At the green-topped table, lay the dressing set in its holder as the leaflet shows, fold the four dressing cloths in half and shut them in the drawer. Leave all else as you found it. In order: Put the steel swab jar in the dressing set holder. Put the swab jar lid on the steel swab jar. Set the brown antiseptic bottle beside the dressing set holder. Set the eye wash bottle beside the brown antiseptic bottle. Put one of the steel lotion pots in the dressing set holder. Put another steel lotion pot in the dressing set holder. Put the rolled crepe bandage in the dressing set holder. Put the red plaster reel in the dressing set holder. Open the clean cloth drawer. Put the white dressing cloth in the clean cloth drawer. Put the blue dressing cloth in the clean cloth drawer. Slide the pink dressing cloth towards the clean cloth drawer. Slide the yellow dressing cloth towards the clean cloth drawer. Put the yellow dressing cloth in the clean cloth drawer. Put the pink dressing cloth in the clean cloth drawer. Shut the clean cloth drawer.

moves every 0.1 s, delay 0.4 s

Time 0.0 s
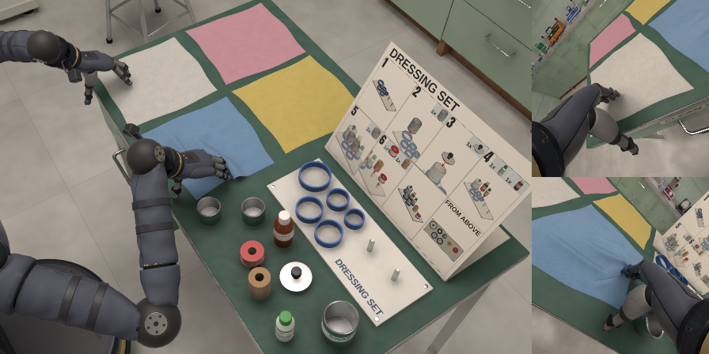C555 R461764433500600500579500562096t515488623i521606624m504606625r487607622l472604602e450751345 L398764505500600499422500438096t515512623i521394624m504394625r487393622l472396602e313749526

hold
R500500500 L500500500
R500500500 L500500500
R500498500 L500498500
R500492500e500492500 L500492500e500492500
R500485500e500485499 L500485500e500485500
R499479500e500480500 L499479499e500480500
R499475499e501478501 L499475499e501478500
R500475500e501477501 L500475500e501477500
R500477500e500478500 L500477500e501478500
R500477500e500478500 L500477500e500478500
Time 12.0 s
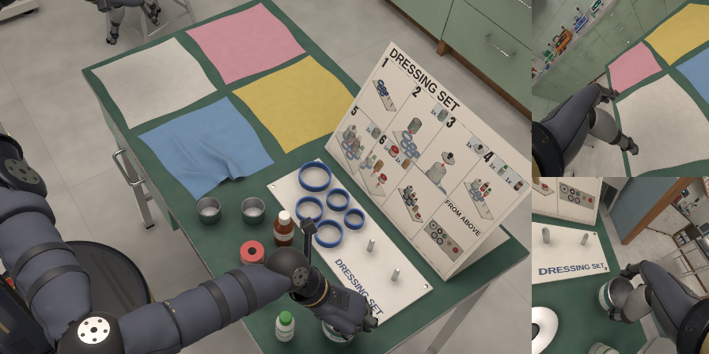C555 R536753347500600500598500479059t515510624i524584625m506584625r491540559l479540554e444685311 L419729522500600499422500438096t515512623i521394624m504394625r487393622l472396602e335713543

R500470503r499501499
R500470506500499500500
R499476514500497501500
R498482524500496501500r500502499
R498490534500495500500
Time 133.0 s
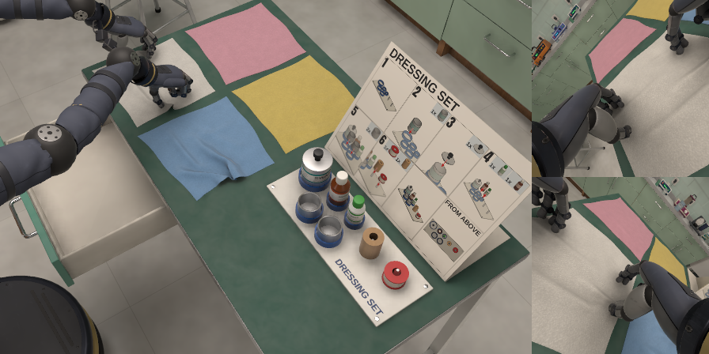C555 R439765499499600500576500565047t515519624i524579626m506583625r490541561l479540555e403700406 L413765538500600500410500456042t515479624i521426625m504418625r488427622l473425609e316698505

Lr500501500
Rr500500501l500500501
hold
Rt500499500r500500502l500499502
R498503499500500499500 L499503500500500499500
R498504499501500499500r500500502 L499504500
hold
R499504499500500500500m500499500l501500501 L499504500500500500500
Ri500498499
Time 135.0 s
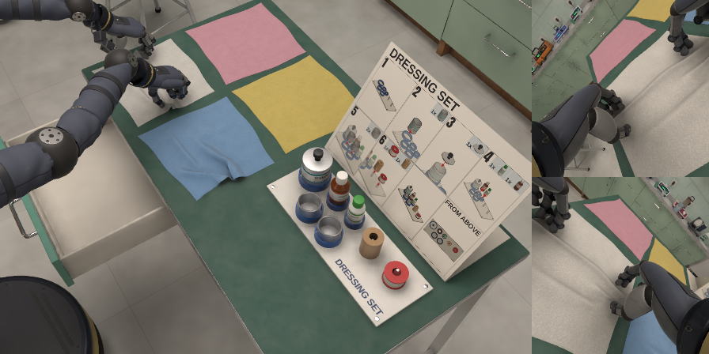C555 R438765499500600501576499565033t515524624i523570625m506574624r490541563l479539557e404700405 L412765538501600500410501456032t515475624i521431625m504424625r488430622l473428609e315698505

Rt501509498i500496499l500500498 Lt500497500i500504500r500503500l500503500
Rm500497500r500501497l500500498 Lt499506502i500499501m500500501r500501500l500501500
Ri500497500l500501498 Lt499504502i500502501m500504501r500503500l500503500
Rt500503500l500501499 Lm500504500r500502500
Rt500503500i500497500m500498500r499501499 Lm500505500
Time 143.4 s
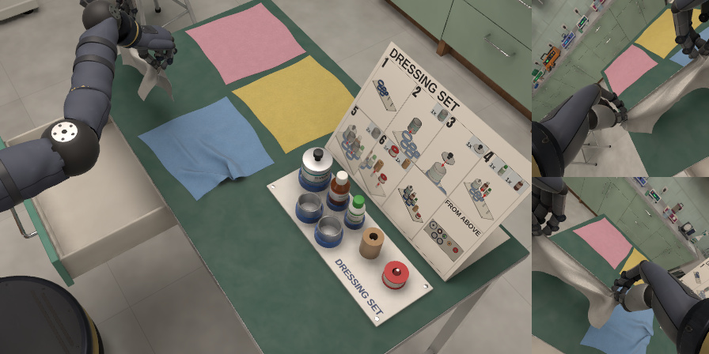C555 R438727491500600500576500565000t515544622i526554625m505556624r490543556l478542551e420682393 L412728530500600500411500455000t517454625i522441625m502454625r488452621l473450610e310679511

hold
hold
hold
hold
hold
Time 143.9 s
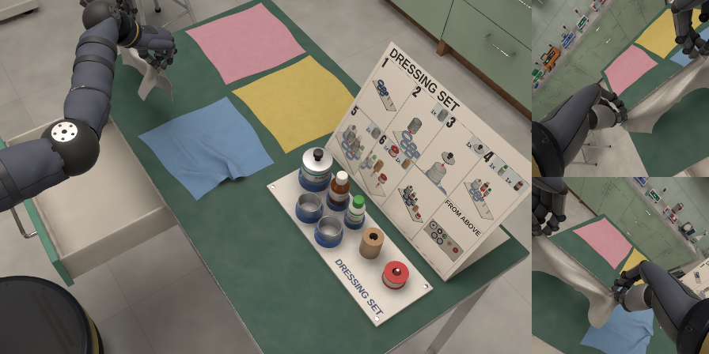C555 R438727491500600500576500565000t515544622i526554625m505556624r490543556l478542551e420682393 L412728530500600500411500455000t517454625i522441625m502454625r488452621l473450610e310679511

hold
hold
hold
hold
hold
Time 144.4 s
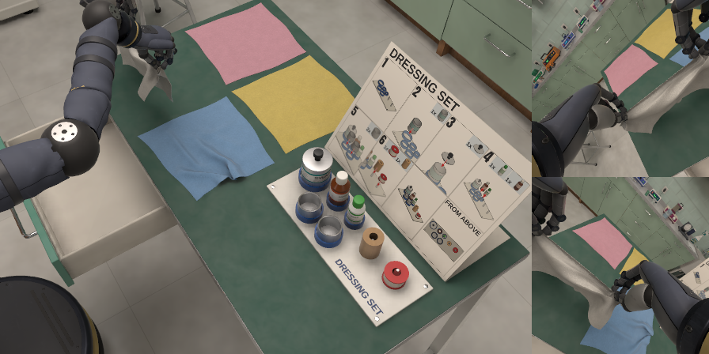C555 R438727491500600500576500565000t515544622i526554625m505556624r490543556l478542551e420682393 L412728530500600500411500455000t517454625i522441625m502454625r488452621l473450610e310679511

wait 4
R499501495 L497501497
R496501490 L495502492
R492502483 L491502485500500500500
R489503476 L488502478
R486503471 L485503473
R485503469 L484503470
R485503468 L483503469
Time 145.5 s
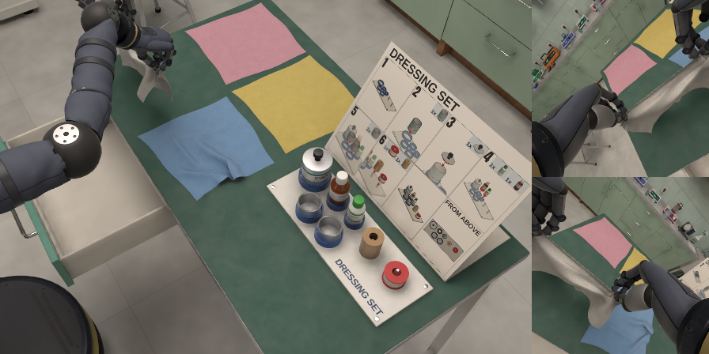C555 R437727489500600501576500565000t515544622i526554625m505556624r490543556l478542551e421682391 L411728528500600500411500455000t517454625i522441625m502454625r488452621l473450610e308679511

R485504468 L483503469e487499503
R484504468 L483504469e491498502
R484503468 L484503469e491498502
R484503467 L483503469
R484504468 L483503469
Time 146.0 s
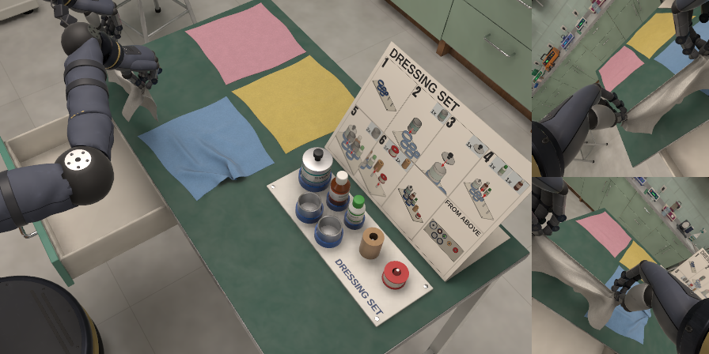C555 R430729474500600501576499565000t515544622i526554625m505556624r490543556l478542551e428683378 L404729513500600500411500455000t516454625i522441625m502454625r488452621l473450610e301680513

R484504468 L483504470
R484505469 L483505471
R484509472 L483509473
R483513475i494486494 L482513476
R481517479 L480517480e493506501
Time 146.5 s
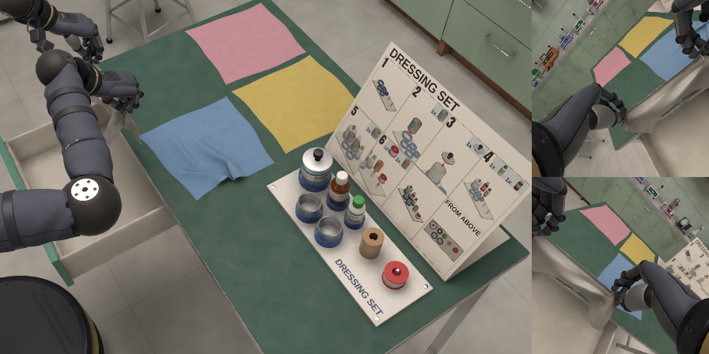C555 R421730457500600501576499565000t515544622i526554625m505556624r490543556l478542551e433684365 L395730496500600500411500455000t516454625i522441625m502454625r488452621l473450610e297680514

R480520482 L480519483e492507501
R480522483t504524488 L479521484e493510500
R481522483i497484493 L479522485e492512500
R481522483 L480522485e491511501
R481522483 L480522485e494512499
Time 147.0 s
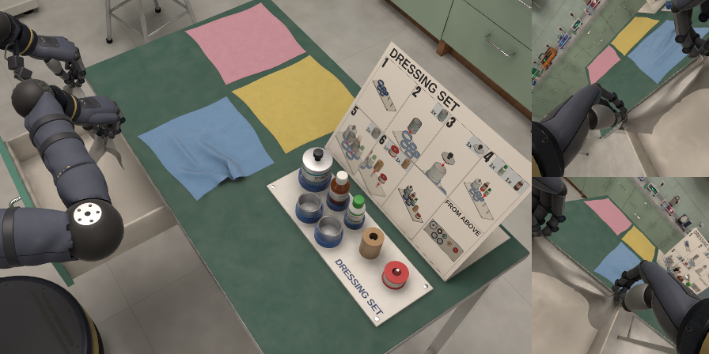C555 R412735443500600501576499565000t515545622i524555626m505556624r490543556l478542551e434687356 L386736482500600500411500455000t517454625i522441625m502454625r488452621l473450610e294683514

R481521485m500488494 L481521486e494513499
R483521487 L482521488e494512499
R484521489 L484520490e494511499
R485520490 L485520491e494511499
R486520490 L486520491500500500500e495511498
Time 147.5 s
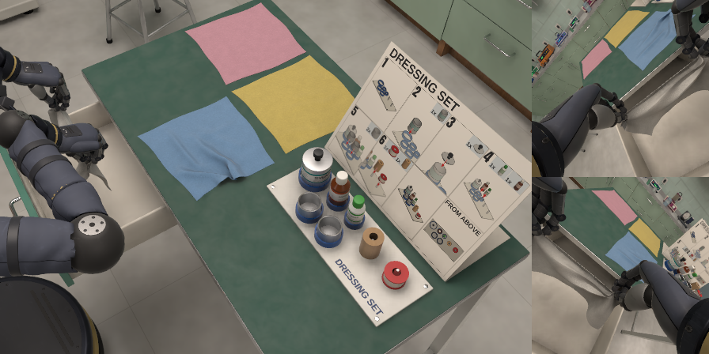C555 R402747434500600501576499565000t516545622i526554626m505556624r490543556l478542551e434694354 L376747474500600500411500455000t517454625i522441625m502454625r488452621l473450610e291688514

R487520491 L486520491
R487520491 L487519492
R487519491 L487519492
R488518492 L487518492
R489517493 L489516493
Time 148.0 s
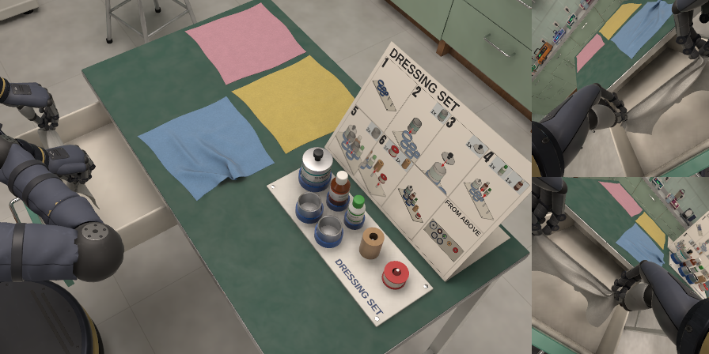C555 R394757429500600501576500565000t516545622i526554625m505556624r490543556l478542551e432701355 L368757468500600500411500455000t517454625i522441625m502454625r488452621l473450610e288695513

R492512494 L492512495
R494508496 L494508497
hold
R499502499 L498502500
L499501500
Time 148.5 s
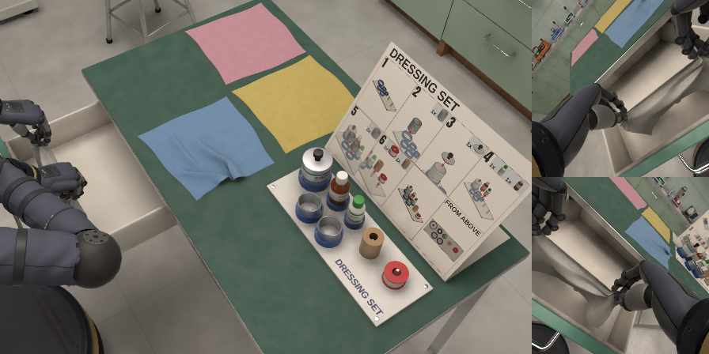C555 R388767425500600501576500565000t516545622i526554625m505556624r490543556l478542551e429708355 L361767464500600500411500455000t517454625i522441625m502454625r488452621l473450610e285701511

hold
hold
hold
hold
hold
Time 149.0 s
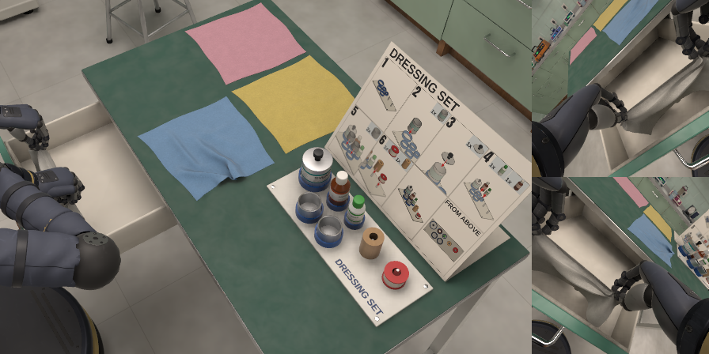C555 R386769424500600501576500565000t516545622i526554625m505556624r490543556l478542551e429710355 L360769463500600500411500455000t517454625i522441625m502454625r488452621l473450610e285702511

R500502499 L500502500
R500504499 L500504500
R501507500 L500507501
R502510501 L501510502
R503511502 L504511503
R505511503499500501500 L505511504499500501500
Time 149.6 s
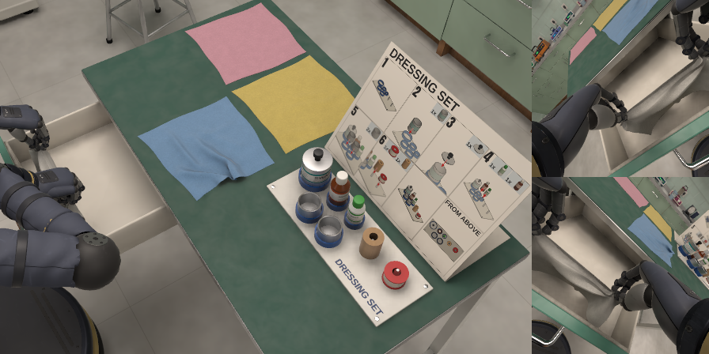C555 R386769424500600501576500565000t516545622i526554625m505556624r490543556l478542551e429710355 L360769463500600500411500455000t517454625i522441625m502454625r488452621l473450610e285702511

R508510504 L507510505e506499500
R509509505 L508509505500500501500
R509509505499500501500 L509509506500500502500
R509509505 L509509506
R510509506499500501500 L509508506499500501500
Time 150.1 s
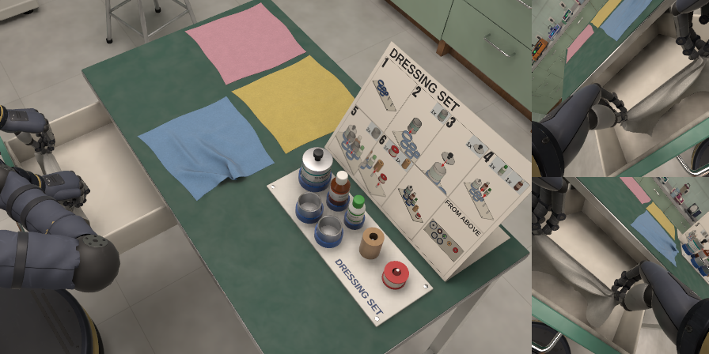C555 R388774425499600500576501565000t516545622i526554625m505556624r490543556l478542551e428711355 L362774464500600499411499455000t517454625i522441625m502454625r488452621l473450610e285704510

R510509506 L509509506499500501500
R509508506499500501500t503525487 L509509507500500501500
R509509505 L509509506500500502500
R509509505499500501500 L509509506499500502500
R509509505498500502500 L509509506499500502500
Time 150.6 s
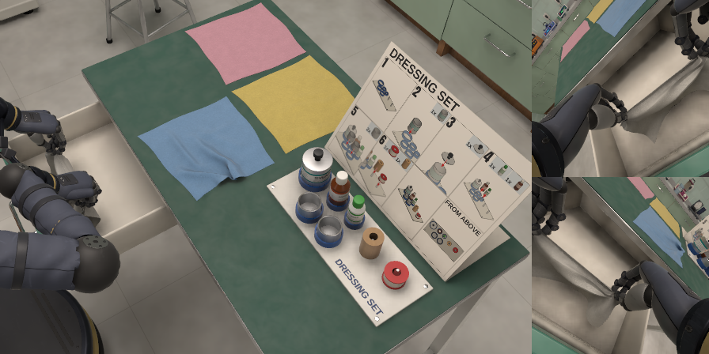C555 R393779428498600498576503565000t516545622i526554625m505556624r490543556l478542551e428711354 L367779467497600498411497455000t517454625i522441625m502454625r488452621l473450610e289704510

R509509506 L508509506499500502500
R509509506499499502500 L509509507499500502500
R509509505499499502500 L509509507499500502500
R510509505499500502500 L509509506499500502500
R509510505498500502500 L509509506e510500498
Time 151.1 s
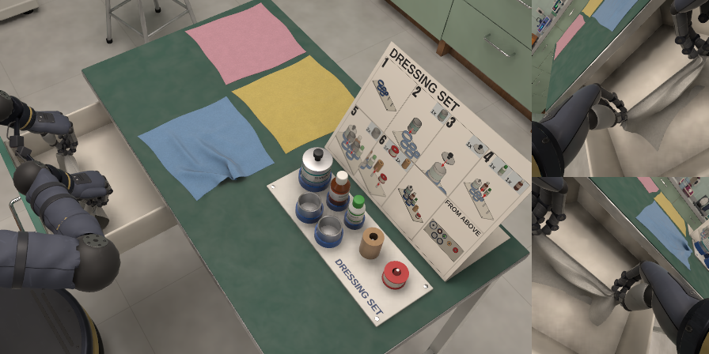C555 R398783431495600496576506564000t516545622i526554625m505556624r490543556l478542551e428711355 L372783470494600497411494455000t517454625i522441625m502454625r488452621l473450610e293706510

R509509506 L508509506500500502500
R509509506499500501500 L508509506499500503500
R509509505498500502500 L508509506
R508508505498500502500 L508509506499500502500
R508507505499500502500 L507509505499500503500i498516494
